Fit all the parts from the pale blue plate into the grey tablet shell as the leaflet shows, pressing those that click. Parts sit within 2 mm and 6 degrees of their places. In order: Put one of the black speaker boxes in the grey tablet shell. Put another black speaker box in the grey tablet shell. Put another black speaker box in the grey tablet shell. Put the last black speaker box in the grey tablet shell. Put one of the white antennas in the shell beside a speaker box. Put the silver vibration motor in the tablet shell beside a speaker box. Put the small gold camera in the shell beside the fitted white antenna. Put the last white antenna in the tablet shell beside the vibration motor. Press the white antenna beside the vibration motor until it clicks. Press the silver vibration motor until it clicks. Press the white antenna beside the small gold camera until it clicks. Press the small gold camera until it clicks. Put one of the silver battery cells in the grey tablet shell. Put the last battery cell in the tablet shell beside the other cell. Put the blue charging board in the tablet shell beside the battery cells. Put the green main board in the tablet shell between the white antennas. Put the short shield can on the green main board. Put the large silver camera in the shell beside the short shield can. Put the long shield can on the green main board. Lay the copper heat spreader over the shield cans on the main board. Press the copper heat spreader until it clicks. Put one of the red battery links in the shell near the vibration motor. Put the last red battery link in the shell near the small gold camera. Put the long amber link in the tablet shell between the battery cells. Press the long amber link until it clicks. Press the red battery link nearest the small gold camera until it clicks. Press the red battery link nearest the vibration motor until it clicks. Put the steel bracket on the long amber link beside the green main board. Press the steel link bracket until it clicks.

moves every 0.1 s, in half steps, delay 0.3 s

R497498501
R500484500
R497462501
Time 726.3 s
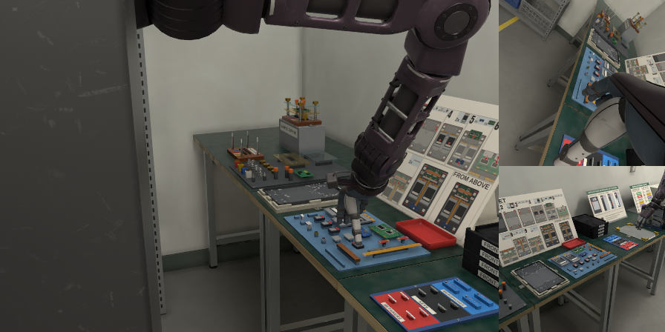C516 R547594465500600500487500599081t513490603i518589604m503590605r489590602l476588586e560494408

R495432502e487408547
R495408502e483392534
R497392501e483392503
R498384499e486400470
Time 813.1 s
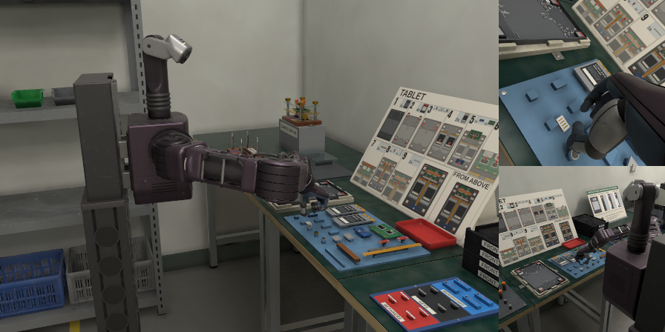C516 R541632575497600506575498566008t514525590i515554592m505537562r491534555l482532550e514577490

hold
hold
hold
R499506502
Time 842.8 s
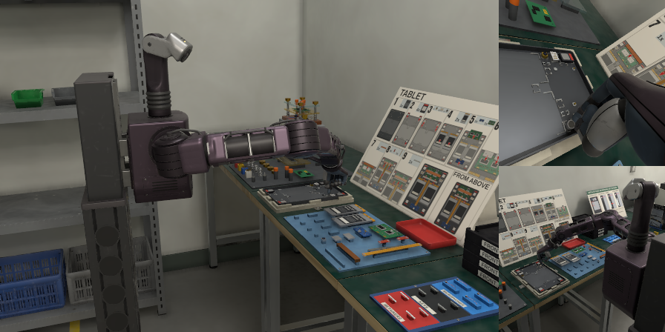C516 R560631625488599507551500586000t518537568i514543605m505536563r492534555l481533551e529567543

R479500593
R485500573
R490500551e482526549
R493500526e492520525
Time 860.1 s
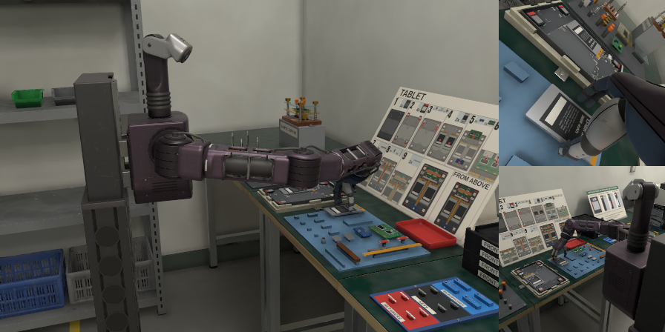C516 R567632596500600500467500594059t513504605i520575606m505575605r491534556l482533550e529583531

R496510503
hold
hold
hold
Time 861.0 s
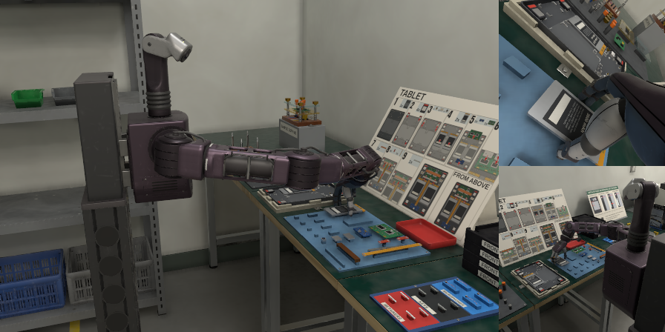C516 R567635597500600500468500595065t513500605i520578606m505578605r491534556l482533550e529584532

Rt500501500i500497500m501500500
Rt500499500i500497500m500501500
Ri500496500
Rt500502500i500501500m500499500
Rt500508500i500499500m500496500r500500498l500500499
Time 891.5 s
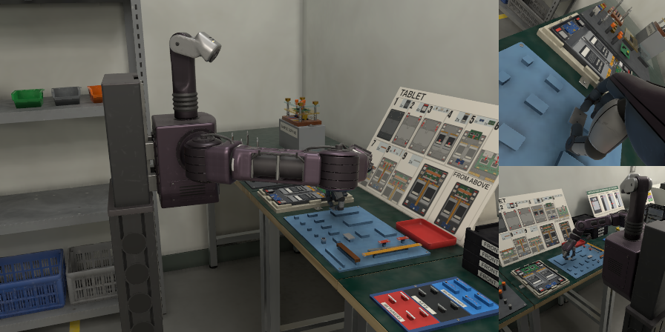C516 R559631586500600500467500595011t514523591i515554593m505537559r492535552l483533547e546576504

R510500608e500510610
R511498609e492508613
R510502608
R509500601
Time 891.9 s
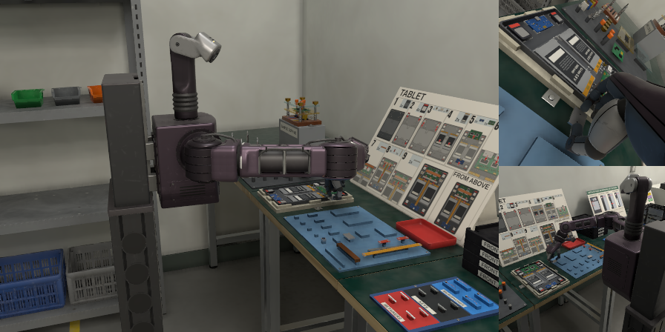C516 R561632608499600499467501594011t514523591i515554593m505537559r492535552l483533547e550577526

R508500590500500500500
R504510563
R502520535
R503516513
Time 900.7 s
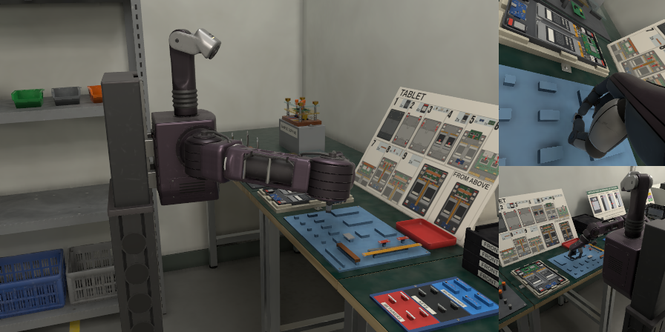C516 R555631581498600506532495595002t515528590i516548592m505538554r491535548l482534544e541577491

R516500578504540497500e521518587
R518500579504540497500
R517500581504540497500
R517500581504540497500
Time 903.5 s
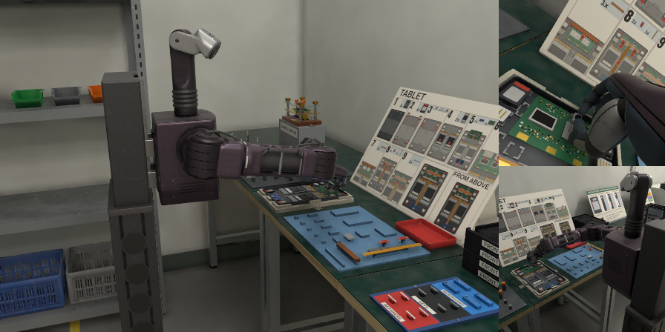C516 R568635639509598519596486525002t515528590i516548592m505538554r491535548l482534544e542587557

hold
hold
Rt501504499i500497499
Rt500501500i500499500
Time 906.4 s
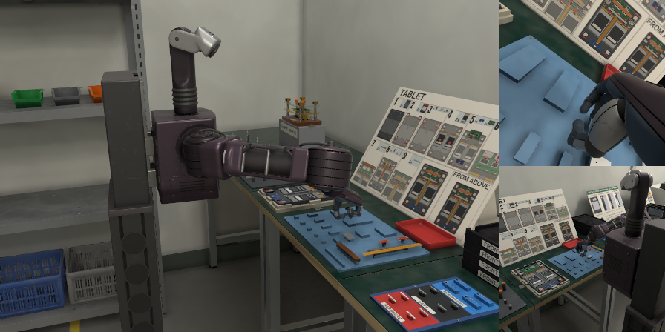C516 R564632563499599512596497529004t515527591i515552592m505537562r492534555l482532550e537570485

R499520488
hold
hold
hold
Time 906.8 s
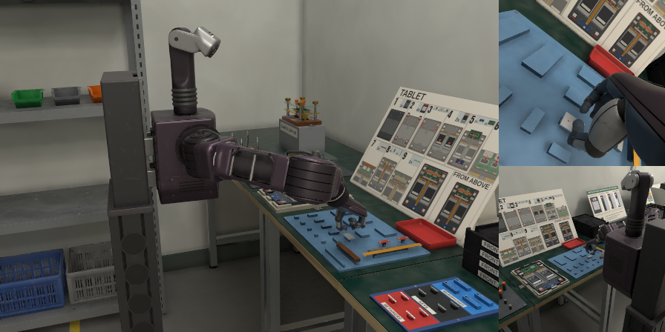C516 R563634550497599511595500530004t515527591i515552592m505537562r492534556l482532550e528572474

R499502502498500499500t499494500i499506499
R501504503
R500506504
R498508504t500498500
R498510504
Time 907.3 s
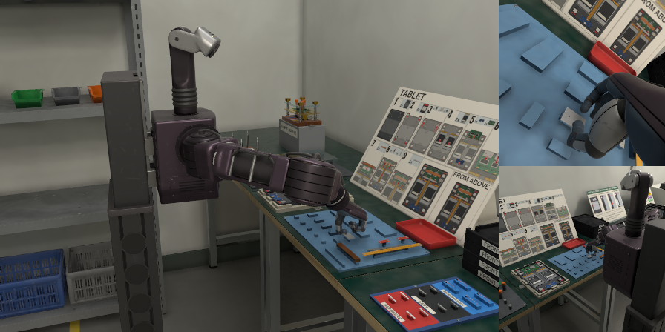C516 R563635549497599510595500530009t514525591i515555592m505537562r492534556l482532550e528572474

R499510502
R499508502
hold
hold
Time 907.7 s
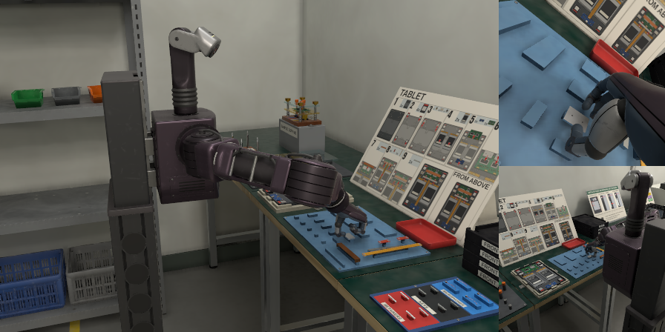C516 R563637549497599510595500530013t514522590i514558591m505537562r492534556l482532550e529573474

hold
Rt500505500i500495500
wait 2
Rt500501500i500497500
Rt500499499i500498499m500500499r500500499
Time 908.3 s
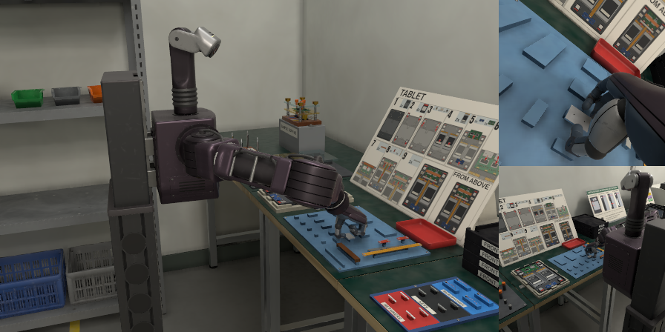C516 R563638550497599510595500530012t514522590i514557591m505537562r492534556l482532550e529574474

Rm500500498r500500498l500501498
R499494502t500501499i500498499r500500497
R497484501m500500498
R497472510t501502500l501500499
R498464526
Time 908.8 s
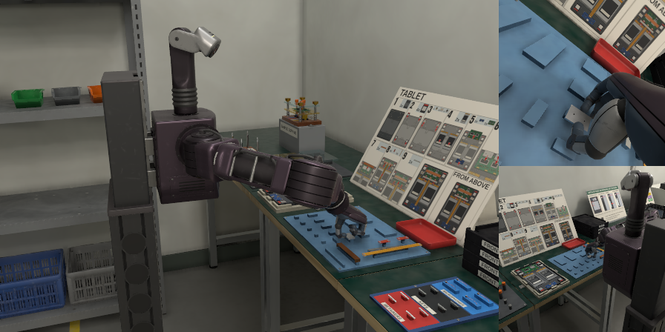C516 R563638550497599510595500530008t514524590i515553591m505537561r492534554l482533549e529574474

R499470554m500500499r500500499
R498484582i500498500e554490570
R497496606e566494599
R497498615e562498606
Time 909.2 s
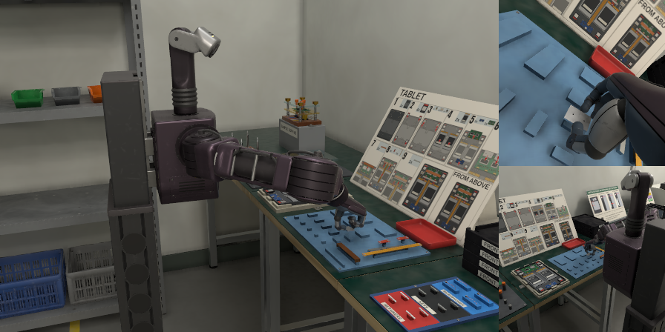C516 R563632553497599510595500530008t515524590i515553591m506537559r492534553l482533547e530572475

R497500615502500501500e552502610
R496500613e541506609
R495500614e533506611
R494500616e524494616
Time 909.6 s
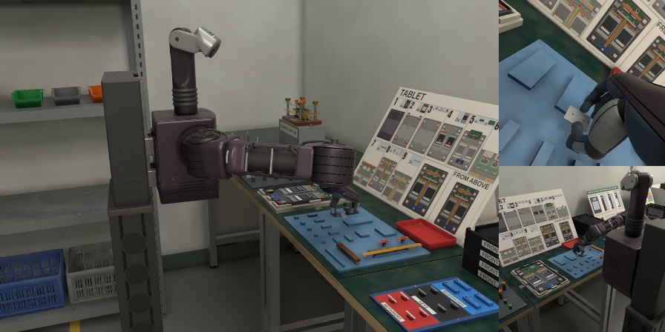C516 R563631571497599510595500530008t515524591i515553592m506537558r492534552l482533547e542570493

R496498617e515484620
R497498615e505488617
R497496615503500499500e497498611
R495500614e490512607
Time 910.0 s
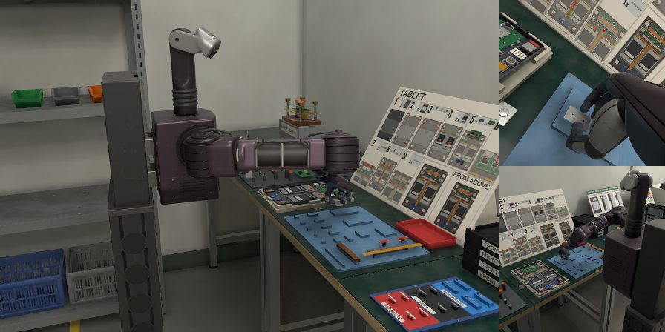C516 R562632596496599510595501530008t515524591i515553592m506537558r492534552l482533547e549570516

R496500613e483516604
R495500614
R496500613503500499500
R496498604e464552587
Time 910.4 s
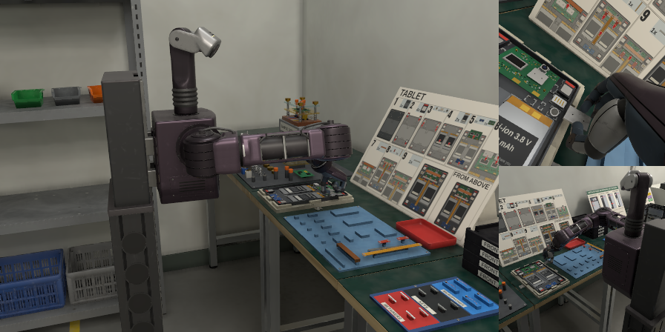C516 R562631620496599511595501530008t515524591i515553592m506537558r492534552l482533547e549570539

R497504580e466554570
R500518549
R501518525
R500512509
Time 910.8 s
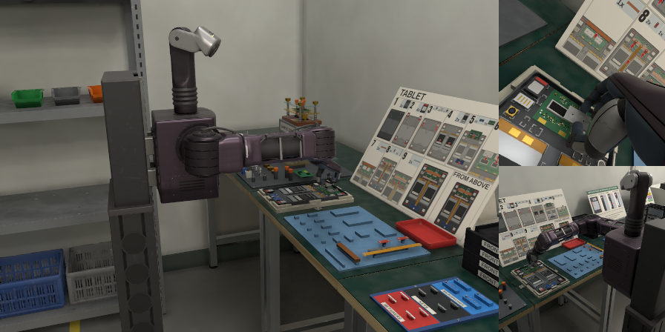C516 R561632642495599512595501530008t515524591i515553592m506537558r492534552l482533547e542575560

hold
hold
hold
R499500497506500501500
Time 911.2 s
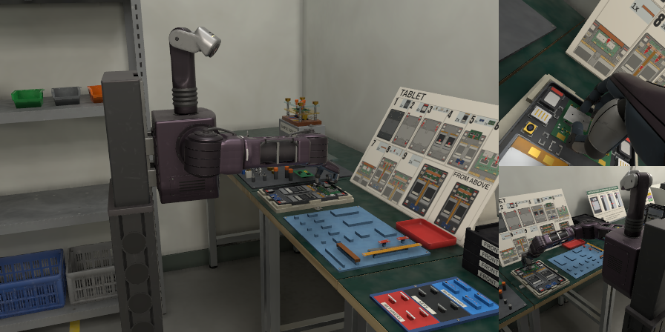C516 R561635647496599512595500530008t515524591i515553592m506537558r492534552l482533547e538581566

R499500497513498502500e511514479
R500502496514496503500e512524472
R497502496514496503500
R497504496513498502500t499502499i500497499
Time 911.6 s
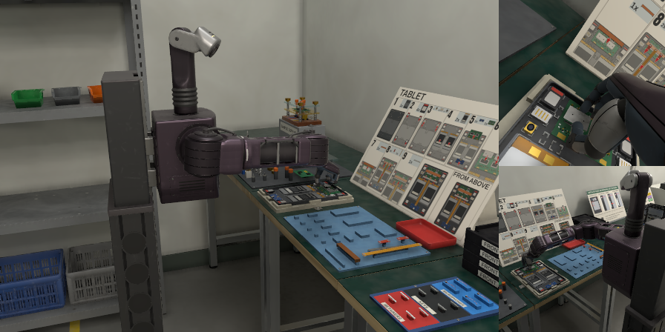C516 R561635647496599515595500530008t515524591i515553592m506537558r492534552l482533547e539581566

R498506499508498502500
R498508499
R500508500
hold
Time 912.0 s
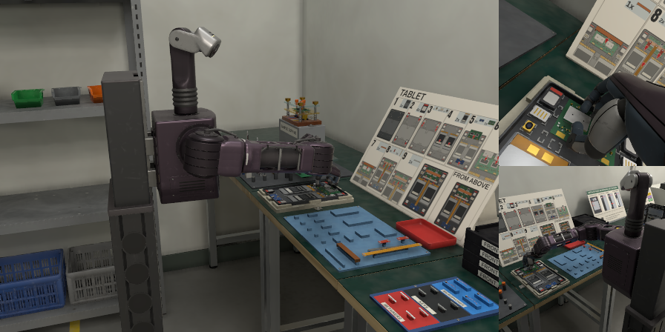C516 R561635646494597523595499532008t514524591i515552592m506537558r492534552l482533547e541585560

hold
Ri500498499
Rt500501500i500499500
Rt500499500i500501500
Rt500497500i500503500
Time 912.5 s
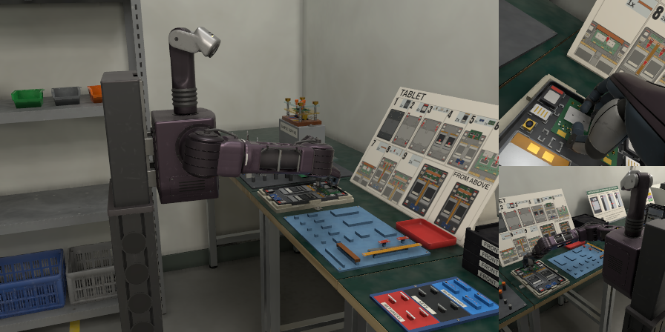C516 R561636646493597524594498533008t514524591i515552592m506537558r492534552l482533547e541586560

hold
Rt500499500
R498500499i499503501
R499484493i499503501
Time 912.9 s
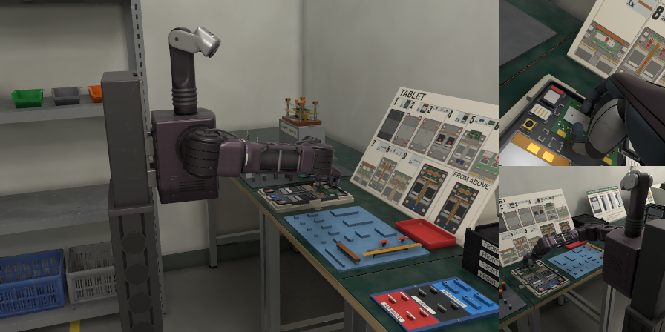C516 R561636646493597524594498533009t514523591i515553591m506537558r492534552l482533547e541586560

R499468479i499503501
R499472445498502499500i500502500m500500501r500500501l500500501
R495488412i500501500m500500503r500500502
R496498390496502500500
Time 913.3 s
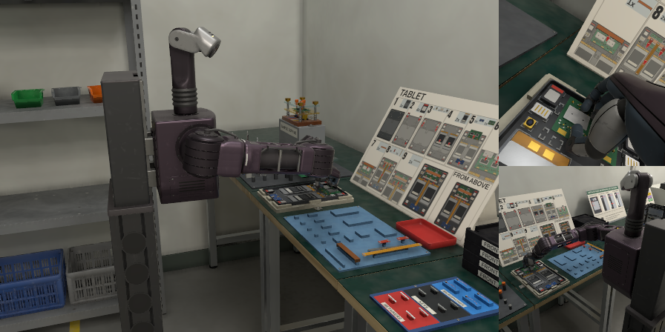C516 R561635646493597524594499533012t514522591i514555592m506537558r492534552l482533547e541586559

R496498385496502500500m500500502r500500502l500500501e525474398
R495500383494502499500m500500501l500500501e520452400
R496500381m500500501l500500501e513444401
R495500383495502502500r500500501l500500501
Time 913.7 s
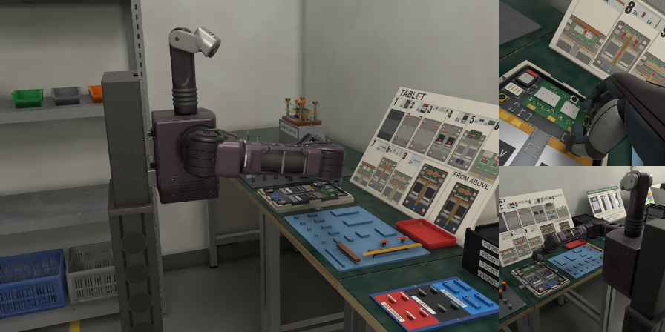C516 R561632630494597523595498532012t514522591i514557592m506537561r492534554l482533548e547584545

R496500381495502502500
R495500383493502501500
R495500383e478484390
R495500383494502499500
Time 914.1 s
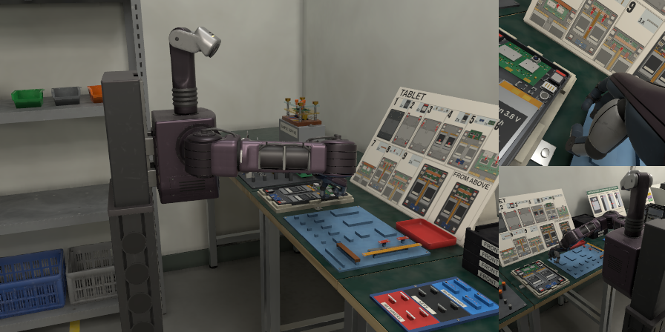C516 R560632607495598521595498530012t514522591i514557592m506537562r492534555l482533549e550576524

R495500383494502499500
R495500383494502499500
R497500384496502500500
R496498385496502500500
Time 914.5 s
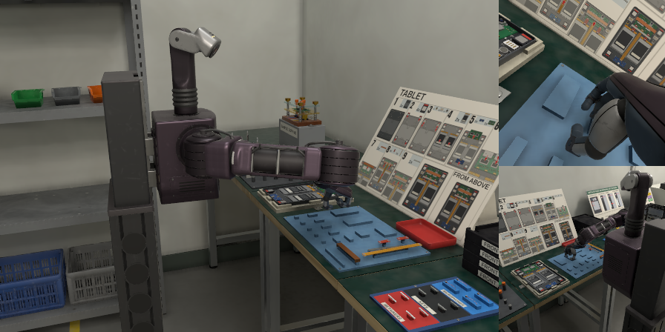C516 R560632583496598518596499529012t514522591i514557592m506537562r492534555l482533550e545574502

R495498387494502499500
R495500387494502499500
R496500385495502502500
R497500393495502502500
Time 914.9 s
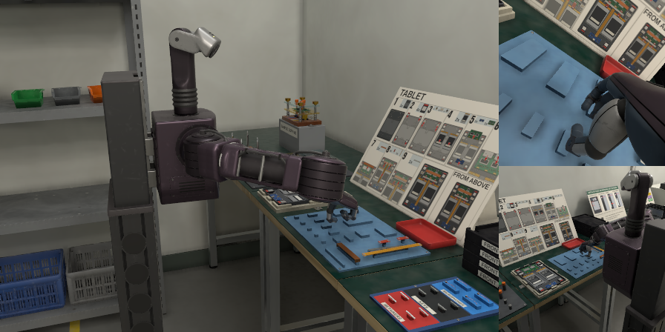C516 R559632559497599515596499528012t514522591i514557592m506537562r492534555l482533550e533574479

R498500402496502500500
R498508429
R498516456
R497514483
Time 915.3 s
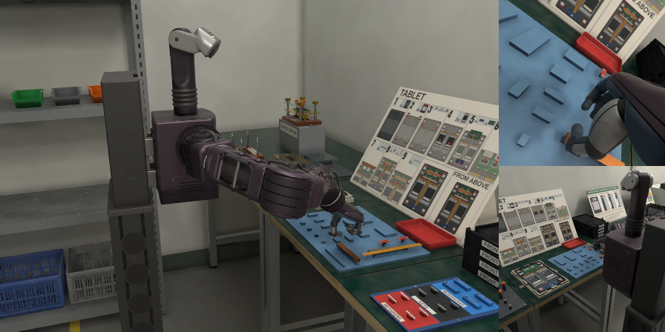C516 R559632535497599512596500526012t514522591i514557592m506537562r492534555l482533550e514574462

R500506496
hold
hold
hold
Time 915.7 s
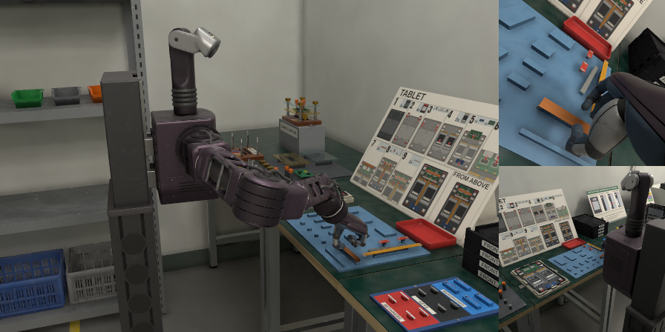C516 R558634525497599511597500526012t514522591i514557592m506537562r492534555l482533550e504575456

R499498502498500499500
R499500502i500499500
R500504504t500502499i500497499m500500499r500500499l500500499
R499510506t500501500i500499500m499500500r499500500l501500500
R499514506t500502499i500498499m500500499r500500499
R500512504t501500500i500499500m500500501r500500501l500500501
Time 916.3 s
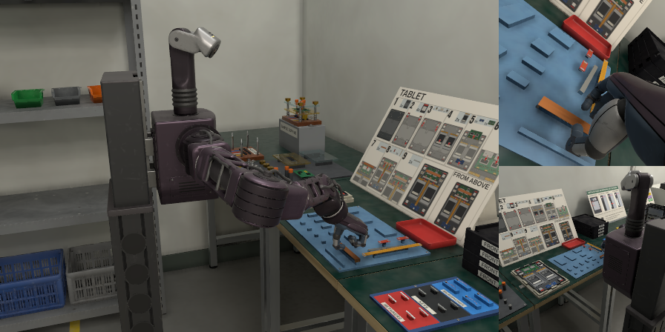C516 R558634524497599510597500526012t514522591i514557592m506537562r492534555l482533550e504575457

R499508502t500501500i500498499m500500499r500500499l500500499
Rt500501500r500500498
R499500502t500501500i500500501m500500501r500500501l500500501
Ri500501501r500500501l500500501
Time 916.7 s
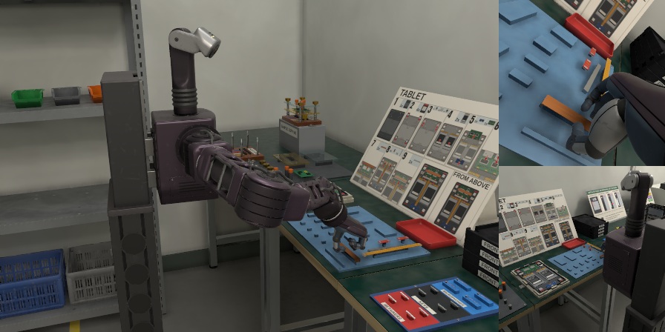C516 R559636525497599510597500526009t514524590i515555591m505537561r492534555l482533550e506575457

hold
hold
Rt500504501i500495500
hold
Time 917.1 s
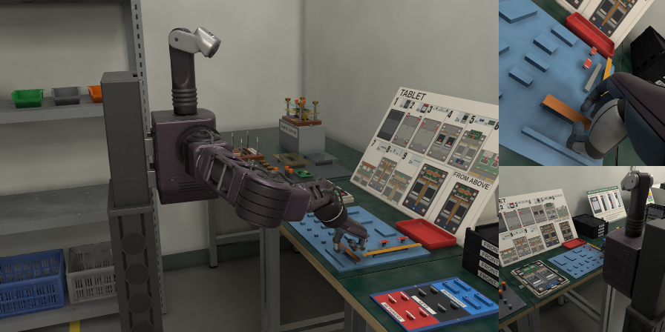C516 R558637525497599510597500526008t514524590i515554592m505536562r492534555l482533550e506575457

Rt500504500i501494500
Rt500497500i501494500
Rt500498499i500498499
Rt500500498m500500498r500500499l500500499
Rt500503499i500498499r500500498l501500498
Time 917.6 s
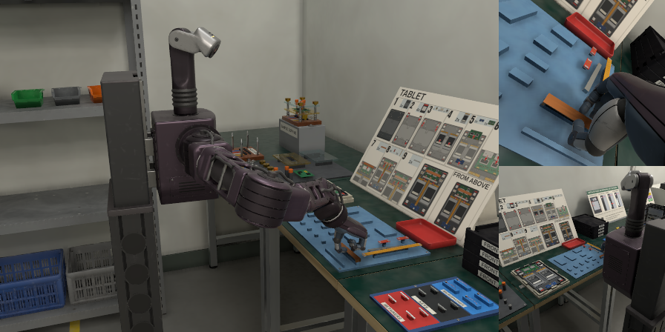C516 R559637525497599510597500526003t514528591i515550592m505536562r492534555l482533550e506575457

R499490502m500500497
R498480504r500500498l500500498
R499468515i501498498m500500498r500501498
R501464534
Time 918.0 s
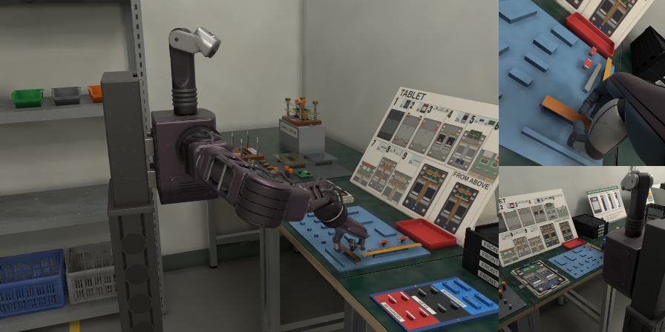C516 R559637525497599510597500526004t514526590i515549592m505537561r492534554l482533549e506575457

R502476566e559488530
R504490592e588488552
R507498609e604490573
R505500613502500501500e598494584
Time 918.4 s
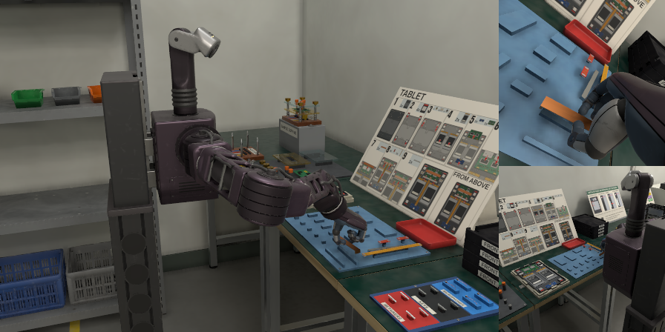C516 R558631528497599510597500526004t514526591i516548591m505537559r492534552l482533547e507574458

R503500612e590498591
R502500614e583500597
R503500612e574504605
R503498612e562490611
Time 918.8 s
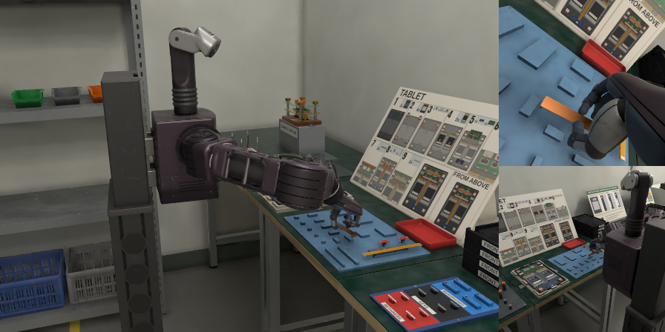C516 R560630548497599510597500526004t514526591i516548591m505537558r492535552l482533547e526572472

R502500614e554476618
R502498614e544464621
R503498612503500499500t501503498i500499500e530472621
R502498611e519468617
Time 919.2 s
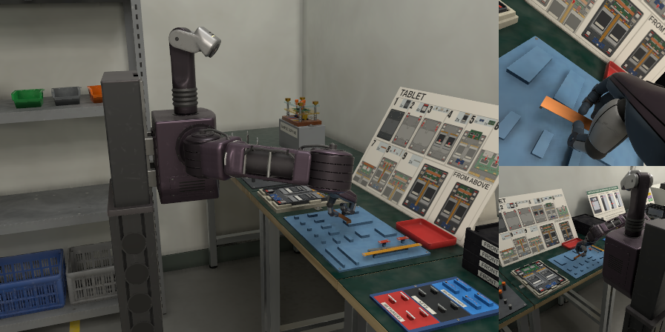C516 R560630568497599510597501526004t514526591i516548591m505537558r492535552l482533547e542572493

R502500611e511482611
R504498610e503494609
R503498612
R502498614
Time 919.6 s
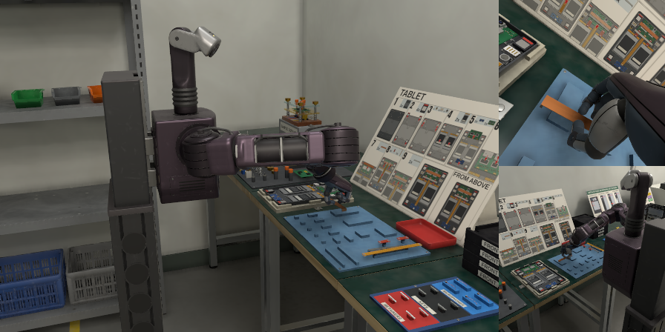C516 R561630591497599511597500526004t515526590i516548592m505537558r492535552l482533547e549565518

R502498614
R502500611
R502500602503500499500
R503502591
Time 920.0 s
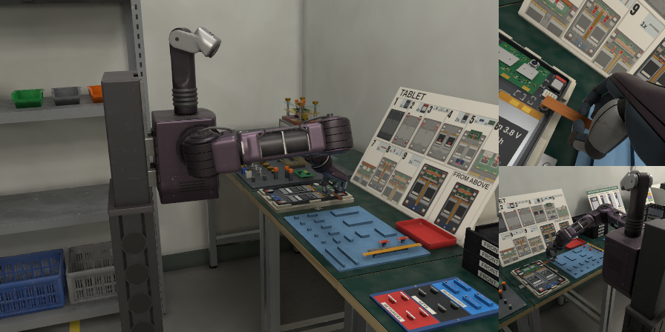C516 R562630616497599511597500526003t515527590i516549592m505537558r492535552l482533547e548566540

R504510563
R501520534
R500516513e495556504
hold
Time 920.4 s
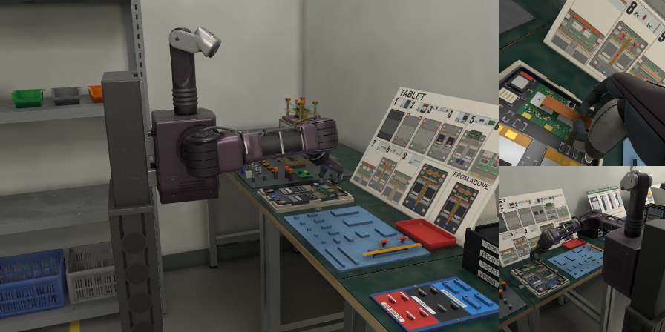C516 R563630635496599512597501526003t515527590i516549592m505537558r492535552l482533547e543570559

hold
hold
R498500499
hold
